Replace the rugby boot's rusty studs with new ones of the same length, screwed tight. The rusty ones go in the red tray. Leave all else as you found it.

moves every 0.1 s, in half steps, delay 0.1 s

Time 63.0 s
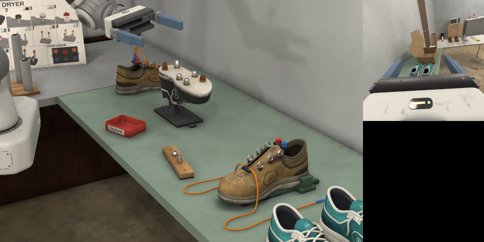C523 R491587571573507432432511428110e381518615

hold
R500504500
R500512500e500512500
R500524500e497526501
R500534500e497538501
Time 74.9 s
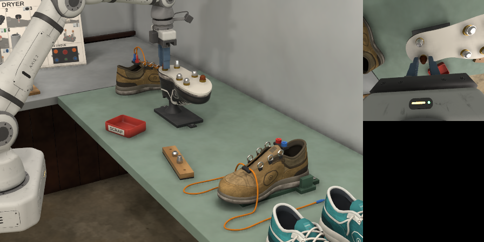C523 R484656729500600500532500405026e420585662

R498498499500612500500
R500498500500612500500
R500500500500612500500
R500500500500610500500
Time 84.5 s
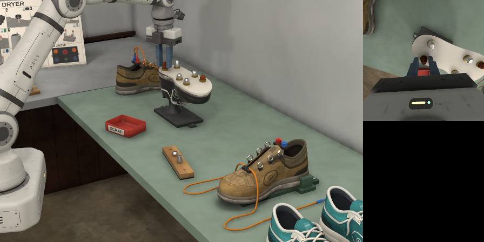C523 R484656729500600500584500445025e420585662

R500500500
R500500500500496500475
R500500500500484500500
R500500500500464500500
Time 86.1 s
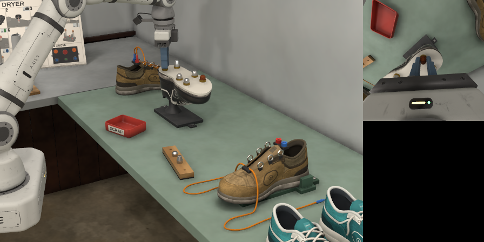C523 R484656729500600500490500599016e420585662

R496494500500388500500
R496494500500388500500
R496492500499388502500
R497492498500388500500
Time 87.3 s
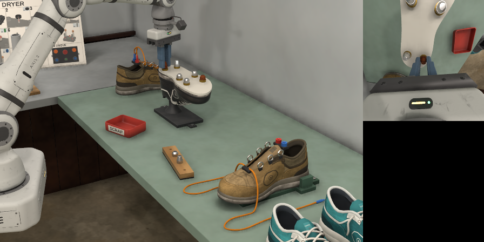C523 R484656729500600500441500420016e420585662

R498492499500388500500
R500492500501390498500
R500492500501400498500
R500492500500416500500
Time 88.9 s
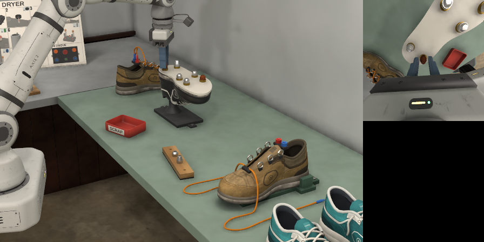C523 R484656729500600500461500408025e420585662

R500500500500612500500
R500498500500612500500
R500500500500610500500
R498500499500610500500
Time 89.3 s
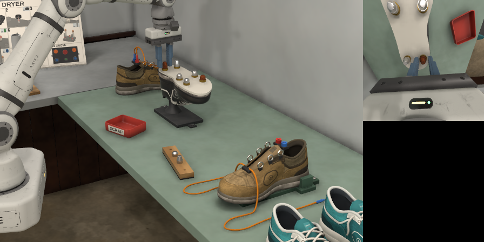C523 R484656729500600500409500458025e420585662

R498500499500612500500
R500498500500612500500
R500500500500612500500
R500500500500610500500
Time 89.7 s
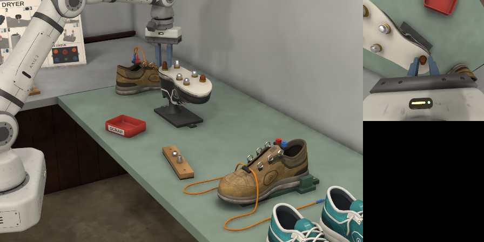C523 R484656729500600500412500548025e420585662

R500500500500610500500
R500500500500612500500
R500498500501612498500
R500498500501612498500
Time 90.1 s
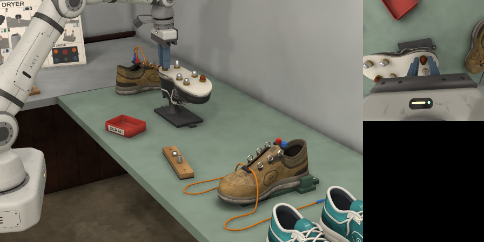C523 R484656729500600499477501597025e420585662

R498498499502610501500
R500500500502610501500
R500500500500612500500
R500500500500612500500
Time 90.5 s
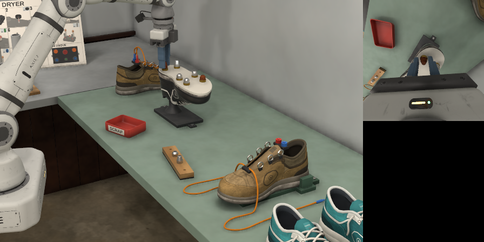C523 R484656729500600500547500588025e420585662

R500500500500612500500
R500498500500612500500
R500500500500610500500
R498500499501608498500
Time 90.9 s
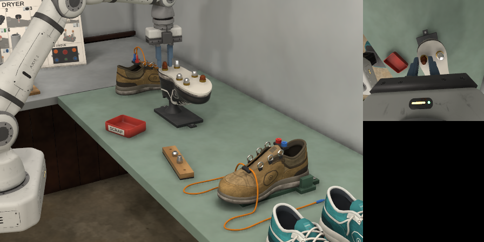C523 R484656729500600500599500513025e420585662

R498500499501600498500
R500498500500586500500
R502500501500552500500
hold
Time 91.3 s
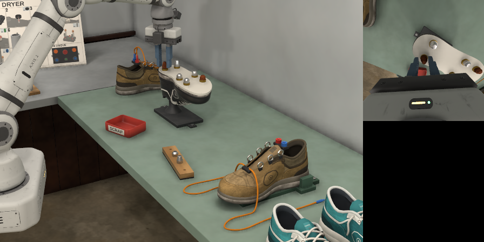C523 R484656729500600500588500452025e420585662

R498498499500502500500
hold
R500500500500496500475
R500500500500482500500
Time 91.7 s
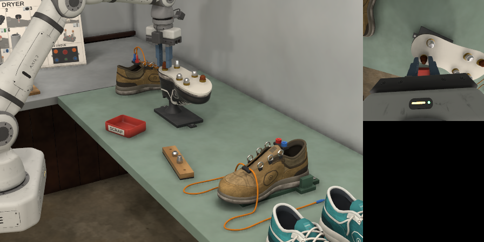C523 R484656729500600500584500445025e420585662

R500500500500464500500
R500498500500432500500
R500498500500404500500
R500500500500392500500
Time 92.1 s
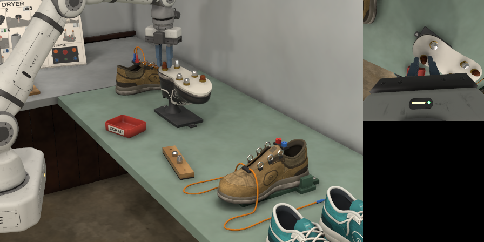C523 R484656729500600500596500471019e420585662

R497498501500390500500
R497498501500388500500
R497496501500388500500
R497496501499390502500
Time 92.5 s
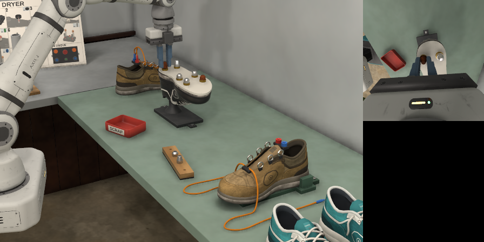C523 R484656729500600500581500559016e420585662

R497494501500390500500
R496494500500388500500
R496494500500388500500
R496494500500388500500
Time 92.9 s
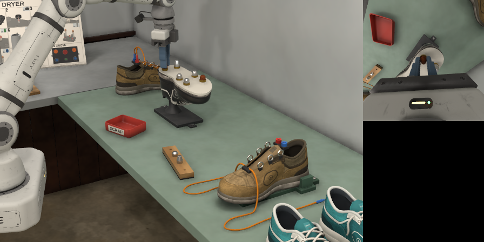C523 R484656729500600500510500599016e420585662

R496494500497388501500
R496494500497388501500
R496494500500390500500
R497494498500390500500
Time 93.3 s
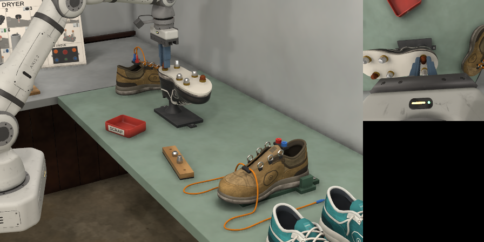C523 R484656729500600500433500574016e420585662

R497494498500388500500
R497494498500388500500
R497494498498388499500
R497494498498388499500
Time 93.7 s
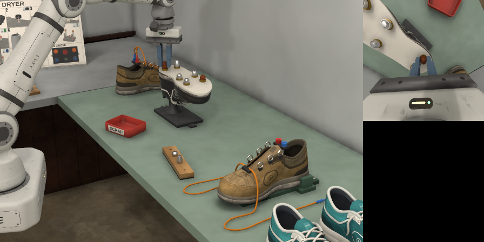C523 R484656729500600501401500511016e420585662

R497494498500390500500
R498494499500390500500
R498494499498388499500
R498494499500388500500
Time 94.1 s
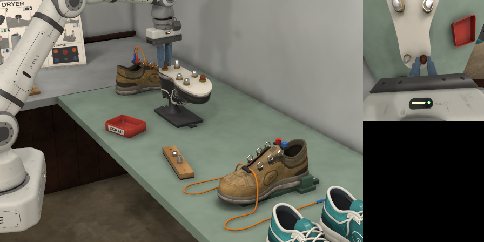C523 R484656729500600500425500434016e420585662

R498494499500388500500
R498494499500388500500
R498494499500390500500
R498494499500400500500
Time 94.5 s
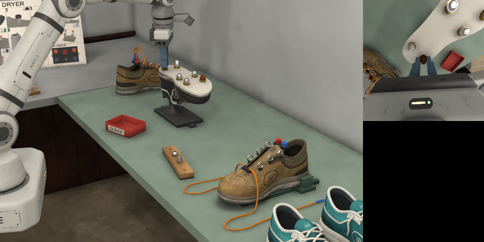C523 R484656729500600500500500400016e420585662

R498494499500416500500
R498494499500450500500
R498494499500482500500
hold
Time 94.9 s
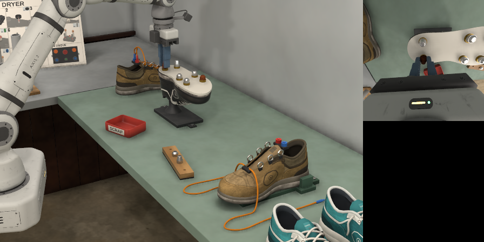C523 R484656729500600500556500417016e420585662

hold
R498496499500516500510
R498498499500536500509
R498498499500566500500
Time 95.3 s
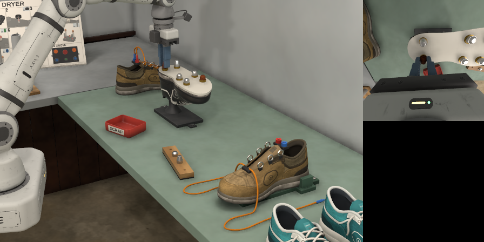C523 R484656729500600500553500415016e420585662

R498500499500592500500
R500502500500604500500
R500500500500606500500
R500500500500606500500
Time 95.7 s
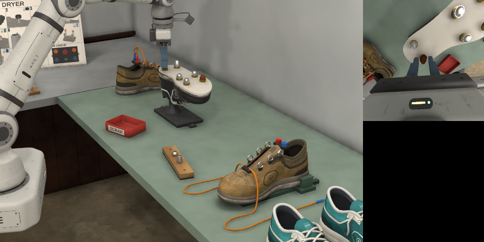C523 R484656729500600500484500401025e420585662

R500500500500606500500
R500500500500606500500
R500500500500606500500
R500500500500606500500
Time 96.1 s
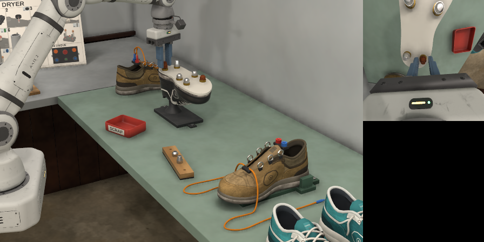C523 R484656729500600500418500442025e420585662

R500500500500606500500
R500500500500606500500
R500500500500606500500
R500498500502606501500
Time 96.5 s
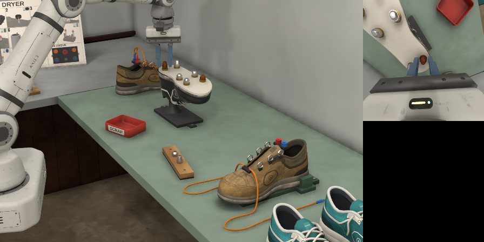C523 R484656729500600500402500518025e420585662

R498498499502606501500
R498500499500606500500
R500500500500606500500
R500500500500608500500
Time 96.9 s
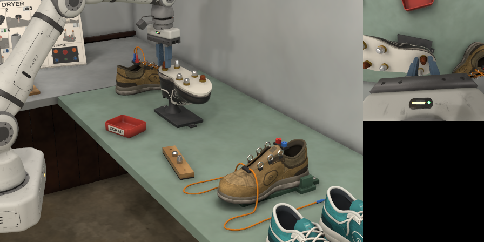C523 R484656729500600500444500583025e420585662

R500498500500608500500
R499500502500606500500
R500500500500606500500
R500500500500606500500
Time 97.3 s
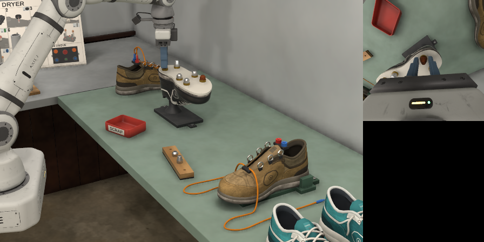C523 R484656729500600500521500598025e420585662

R500498500500606500500
R500498500501606498500
R498500499501606498500
R498500499502606501500
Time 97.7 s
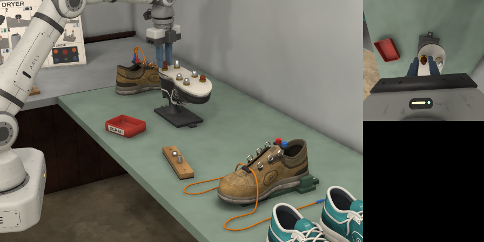C523 R484656729500600500585500553025e420585662

R500500500502604501500
R500500500500596500500
R500498500500582500500
R500498500500548500500
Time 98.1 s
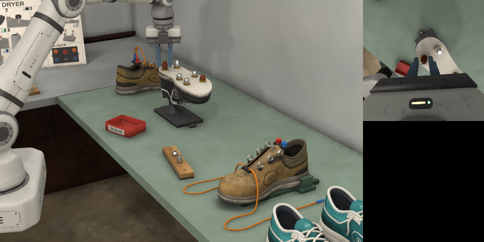C523 R484656729500600500599500490025e420585662

R500500500500516500500
hold
R500500500500500500500
R500500500500498500475
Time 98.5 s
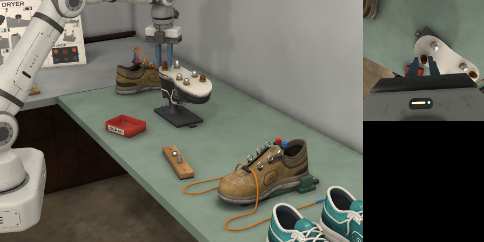C523 R484656729500600500595500468025e420585662

R500500500500484500500
R500498500500466500500
R498498499500434500500
R497498501500408500500
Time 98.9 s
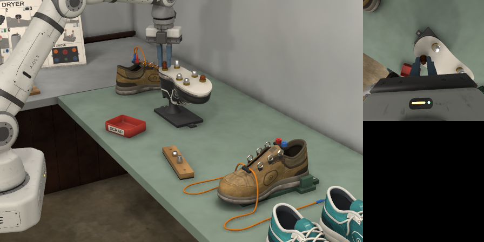C523 R484656729500600500599500487016e420585662

R497498501500396500500
R497498501500394500500
R497496501500392500500
R497496501500392500500
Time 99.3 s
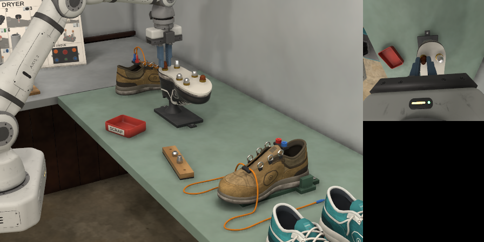C523 R484656729500600500574500567016e420585662

R497494501500394500500
R496494500500394500500
R496494500500392500500
R497492498500392500500
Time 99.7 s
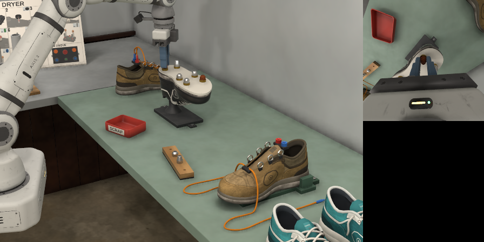C523 R484656729500600500504500600016e420585662

R497492498500392500500
R497492498500394500500
R497492498500394500500
R498492499500392500500
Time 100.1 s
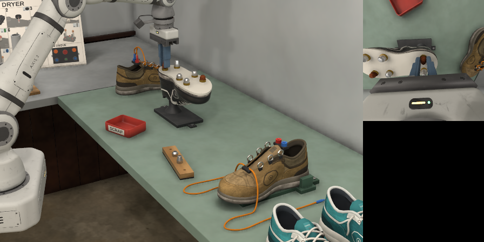C523 R484656729500600500431500572016e420585662

R498492499500392500500
R498492499500394500500
R498492499500394500500
R498492499500394500500
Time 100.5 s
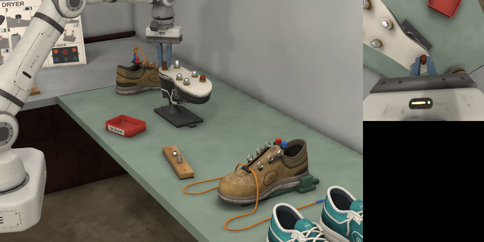C523 R484656729499600500401499511016e420585662

R498492499501394498500
R498492499501394498500
R498492499498394499500
R498492499498394499500
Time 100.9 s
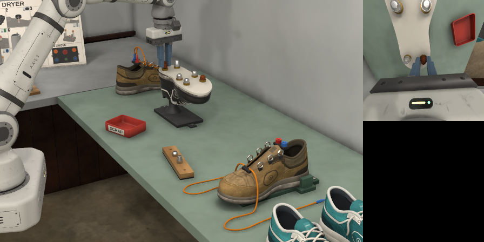C523 R484656729500600500430500429016e420585662

R498492499500394500500
R498492499500392500500
R498492499500392500500
R498492499500396500500
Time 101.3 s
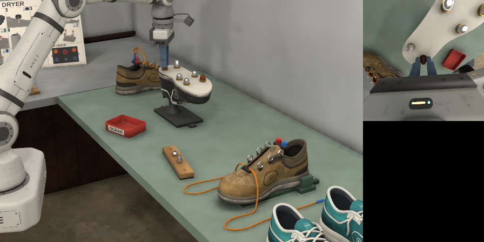C523 R484656729500600500492500400016e420585662

R497492501500404500500
R497492501500418500500
R498500499500452500500
R501504498500484500500
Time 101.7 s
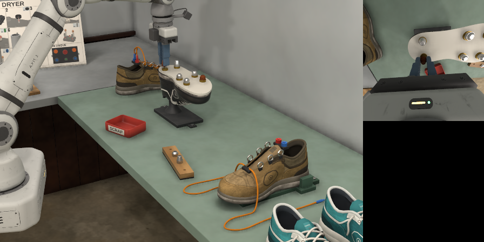C523 R484654729500600500554500416016e419585662

hold
hold
R500480500
R497462498
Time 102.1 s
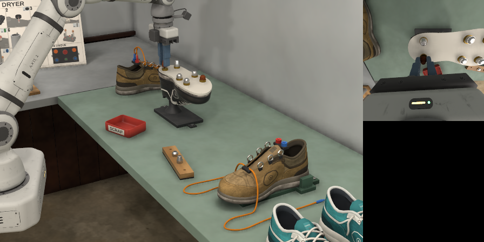C523 R484654729500600500557500418016e419585662

R485452486507502493500
R473458471516504486500
R461472460523504479500
R456494454526506476500
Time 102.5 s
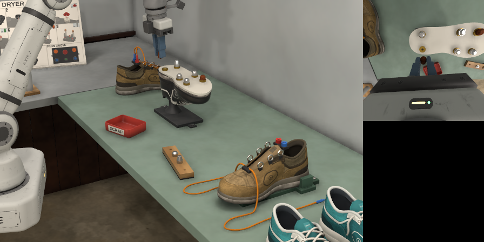C523 R480645725507599508555502417016e413578656

R450508448526506476500
R446516443525506478500
R444534439520506482500
R442552438514506490500
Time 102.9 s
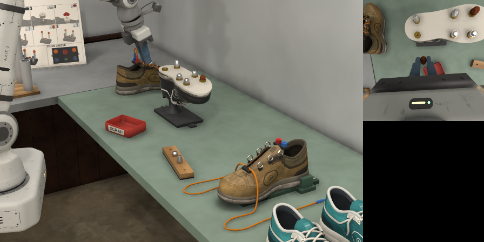C523 R468649712527592527552510415016e390563633

R444568442506506499500
R448578447497506505500
R455582451492504509500
R459580456491502511500
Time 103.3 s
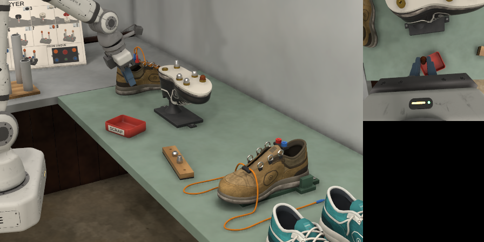C523 R456665700526593527549511413016e385562627

R471572468492502509500
R481562481
R491544492
R495528497499500502500
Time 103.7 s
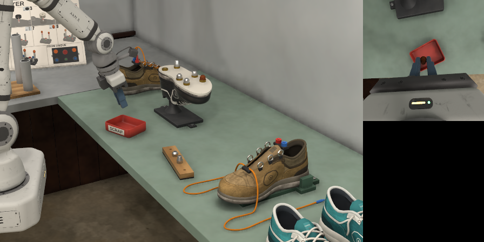C523 R452678695523595523547510412016e387562630

R500512500
hold
hold
R500500500
R500500500
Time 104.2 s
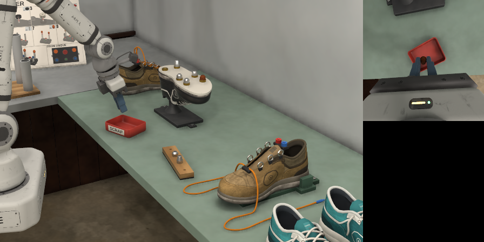C523 R452680695522595523547510412016e389563632

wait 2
R509514494500504500500
R520530487500506500500
R524544484500506500500
R520550487500506500500
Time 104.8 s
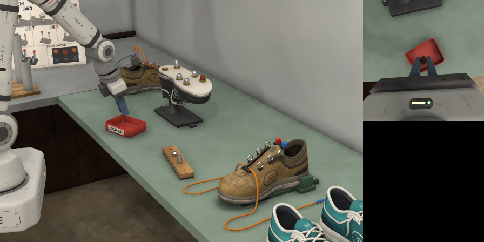C523 R454685693523595522545510411016e394564634

R512546491
R505534496
R500520500
R500512500
